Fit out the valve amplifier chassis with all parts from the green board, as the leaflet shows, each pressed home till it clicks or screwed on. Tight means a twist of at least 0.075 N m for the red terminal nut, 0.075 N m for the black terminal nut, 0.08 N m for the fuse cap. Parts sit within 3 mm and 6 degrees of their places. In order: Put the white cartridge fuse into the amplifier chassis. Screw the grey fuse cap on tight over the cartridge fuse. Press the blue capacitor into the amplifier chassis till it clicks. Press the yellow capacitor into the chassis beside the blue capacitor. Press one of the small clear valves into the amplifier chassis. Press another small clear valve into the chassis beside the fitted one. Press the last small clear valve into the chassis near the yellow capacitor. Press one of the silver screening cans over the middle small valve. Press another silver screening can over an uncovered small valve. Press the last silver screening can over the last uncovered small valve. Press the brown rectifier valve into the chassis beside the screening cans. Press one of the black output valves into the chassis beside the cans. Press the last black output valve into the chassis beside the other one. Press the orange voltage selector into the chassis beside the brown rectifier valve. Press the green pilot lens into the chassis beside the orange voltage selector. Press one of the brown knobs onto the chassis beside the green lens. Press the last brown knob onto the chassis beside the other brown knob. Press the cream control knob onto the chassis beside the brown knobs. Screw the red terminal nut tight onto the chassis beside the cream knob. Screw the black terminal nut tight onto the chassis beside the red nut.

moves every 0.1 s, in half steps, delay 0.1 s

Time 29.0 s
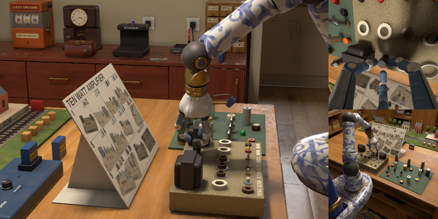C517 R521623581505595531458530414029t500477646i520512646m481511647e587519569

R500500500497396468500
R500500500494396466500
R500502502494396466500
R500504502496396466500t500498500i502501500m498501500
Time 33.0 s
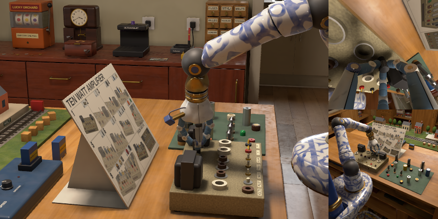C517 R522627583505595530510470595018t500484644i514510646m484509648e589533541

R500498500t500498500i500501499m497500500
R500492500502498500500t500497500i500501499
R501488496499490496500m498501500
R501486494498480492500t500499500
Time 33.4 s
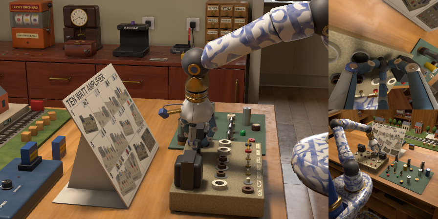C517 R521626583504595531528469591023t500482644i516512646m482510648e590534540

R499486496499464488500t500501500
R500490498497436480500i499499499e502482518
R500494498496410472500t500500501i501499500m498501500
R500496500497398468500t500497502i502499501m499501500
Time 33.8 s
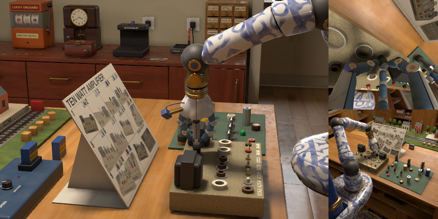C517 R522624582505595530488470595024t500482644i516512645m480510648e591529545

R500496500497396468500t500496502i503500501m500501499
R500496498494398466500i503500501
R500496500494396466500
R500498500496396466500
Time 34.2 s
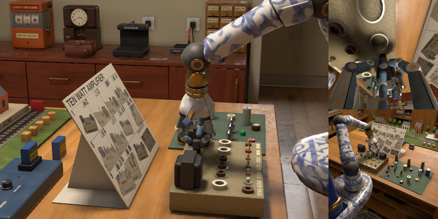C517 R521623581505595531426483565028t500478646i518512646m480511647e590525551

R500500500496396466500t500499500
R500500500494396466500e496490528
R500500502494396466500
R500500500497398468500
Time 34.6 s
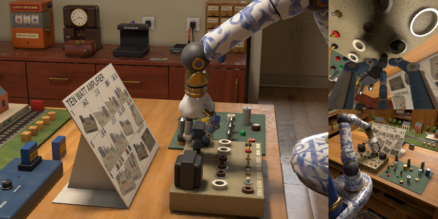C517 R521623581505595530402511482029t500477646i519511646m480511647e589522560

R500498500497398468500
R500500500494394466500
R500500500494396466500
R500500500497396468500
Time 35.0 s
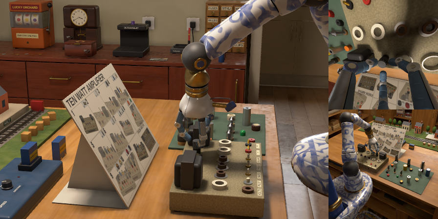C517 R521623581505595530448528419030t500477646i519511646m480511647e588520567

R500498500496396466500
R500498500496396466500
R500500502494396466500e496496519
R502502501494396466500
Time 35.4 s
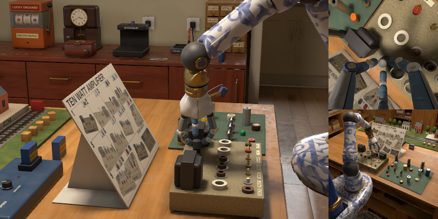C517 R521623581505595531517530406030t500477646i519511646m480511647e587519572

R500504502497396468500t500498500i502501500m499501500
R500504502497396468500
R500504502495402468500m499501500
R500508502497426476500
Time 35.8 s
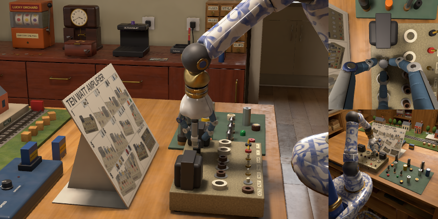C517 R522624582505595531584513448032t500476646i521512646m479512647e585519576

R501514504499452486500t500502500i498499500m503498500
R501516504498466490500t500504500i496498500m505497500
R499512506498474492500t500504500
R501506504499486496500t500504500i496497500m505497500
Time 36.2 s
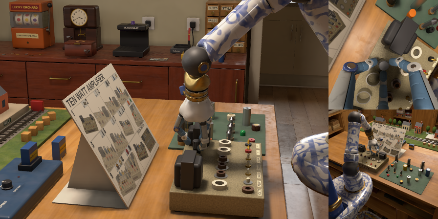C517 R522626582504595531599499488029t500477646i520512647m481511647e584520579

R502502500500496498500t500504500i496497500m505497500
Rt500504501i496497500m500500499
Rt500504500i500500499m499501499
R500500500500508502500t500503498i493497497m508496497
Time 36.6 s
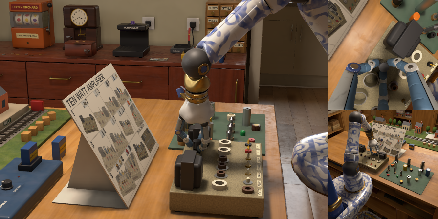C517 R522627583505595530600497495021t500482647i517509647m484509647e583520580

R500500500501544514500t500507496i488494494m513493495
R500500500504582526500m512493495
R500500502505600532500t500508496i487494494m511493494e507500470
R500500502506604534500t500509495i486494493m513492493
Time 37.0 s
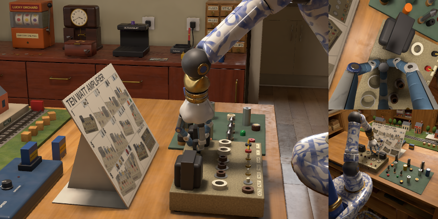C517 R522627583505595530593507464018t500482646i516508646m486509646e583520578

R500500502506606534500t500511495i485493492m514491492
R500500502504604534500t500513494i484493492m515490491
R500500502506604534500
R500500502506604534500i485494493m515489491
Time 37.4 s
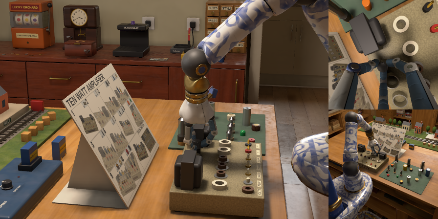C517 R522627583504595530526528408017t500482647i515506645m487508646e585520571

R500498500505604532500
R500498502506604534500e508508465
R500500502506602534500i487495495
R502500500506604534500
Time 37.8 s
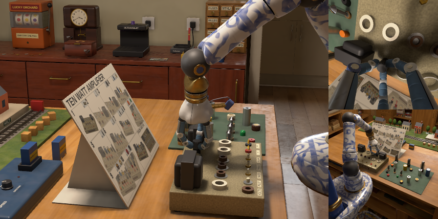C517 R522627583505595530447528420017t500482647i514506644m486508647e586522564

R500500502506604534500
R500500500506606534500t500513493i489495496m517488489
R502500500506604534500e506514462
R502502500506604534500
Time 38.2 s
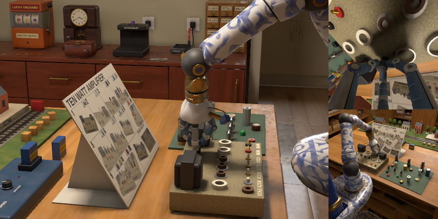C517 R522627583505595530402510484017t500483646i513507644m485508647e587524558

R500502500506604534500
R500500500505602532500
R500500500506604534500t500510495i490492495m519487487e506522455
R500502500506604534500
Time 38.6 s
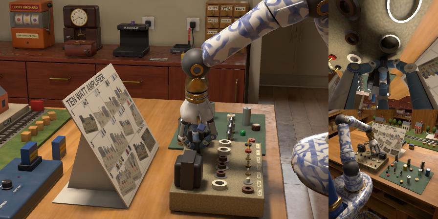C517 R522627583505595530420486558017t500484645i514509645m485509648e589527550

R500502500506604534500
R500500500505604532500
R500500500505604532500t500509497i487491494m519486487
R500502500507598531500
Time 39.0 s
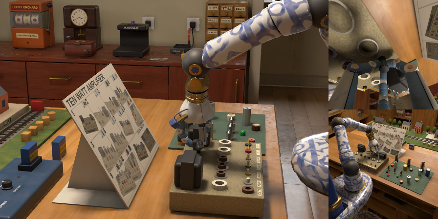C517 R522627583505595529479472594017t500485644i515509646m486509647e589531544

R498502500505562519500t500508497i485491492e503528469
hold
R498502500502502501500
hold
